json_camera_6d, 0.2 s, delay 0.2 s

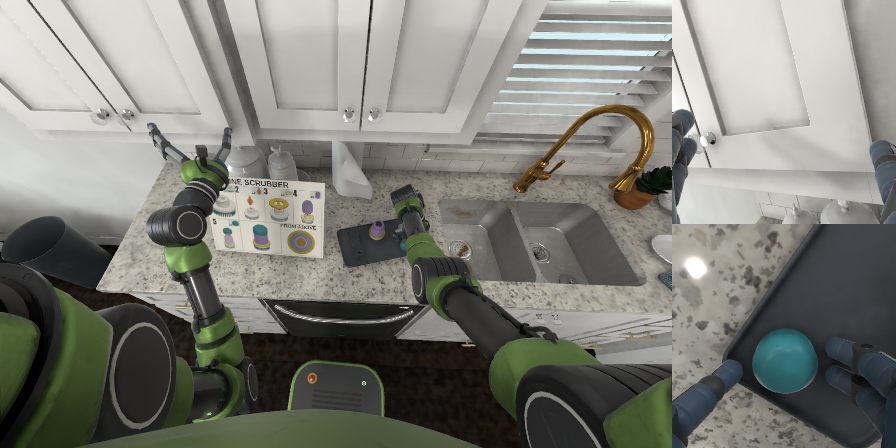R 279 72 1005, 0 54 84, -82 -48 31, 63, tips 0 -40 146, 12 39 147, -12 39 146. L -319 -203 583, -39 -87 30, 83 -19 53, 126, tips 0 75 145, 12 -74 147, -12 -74 147. Base. Head 5 57. Camera 1828, 0 -54 -84
{"right": {"position": [0.279, 0.072, 1.005], "rotation": [-0.572, 0.687, -0.449, -0.820, -0.482, 0.308], "gripper": 0.063, "thumb": [0.000, -0.040, 0.146], "index": [0.012, 0.039, 0.147], "middle": [-0.012, 0.039, 0.146]}, "left": {"position": [-0.319, -0.203, 0.583], "rotation": [0.398, -0.458, -0.795, 0.830, -0.189, 0.525], "gripper": 0.126, "thumb": [0.000, 0.075, 0.145], "index": [0.012, -0.074, 0.147], "middle": [-0.012, -0.074, 0.147]}, "base": [0.000, 0.000, 0.000], "head": [0.085, 0.996]}

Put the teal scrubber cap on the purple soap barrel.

{"right": {"position": [0.279, 0.074, 1.006], "rotation": [-0.572, 0.687, -0.448, -0.820, -0.482, 0.308], "gripper": 0.053, "thumb": [0.000, -0.035, 0.146], "index": [0.012, 0.034, 0.147], "middle": [-0.012, 0.034, 0.146]}, "left": {"position": [-0.319, -0.203, 0.582], "rotation": [0.398, -0.458, -0.795, 0.830, -0.190, 0.525], "gripper": 0.126, "thumb": [0.000, 0.075, 0.145], "index": [0.012, -0.074, 0.147], "middle": [-0.012, -0.074, 0.147]}, "base": [0.000, 0.000, 0.000], "head": [0.085, 0.996]}
